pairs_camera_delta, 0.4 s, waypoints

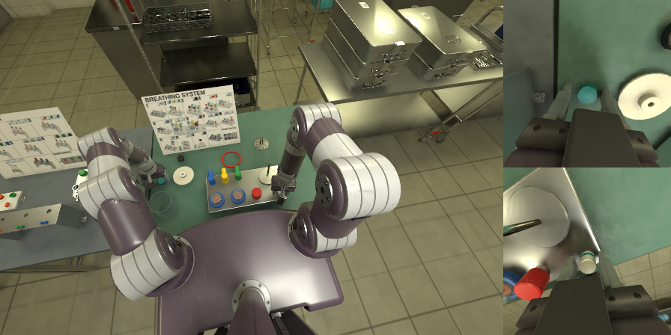R 127 109 865, 0 46 89, 100 6 -3, 42. L -449 64 957, 0 47 89, 98 -16 9, 56. Base. Camera 890, 0 -47 -88

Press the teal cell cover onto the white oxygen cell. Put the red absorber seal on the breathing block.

R: position x=-9 y=-23 z=-32 rotation rx=-0.4 ry=+2.3 rz=+4.2 | L: position x=+0 y=+0 z=+0 | base forward=+0 left=+0 turn_left=+0.0
